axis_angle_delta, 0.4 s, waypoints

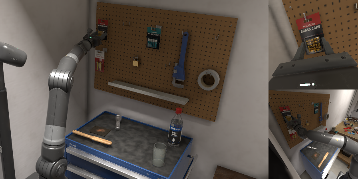R 711 184 588, 94 -1 33, 0 -100 -1, 57. Camera -724 -776 871, 84 40 -36, 46 -89 8

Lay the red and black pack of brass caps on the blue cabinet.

position: -3.7 0.1 1.8; rotation: 0.00 1.00 0.00 27.5; gripper: 5.3
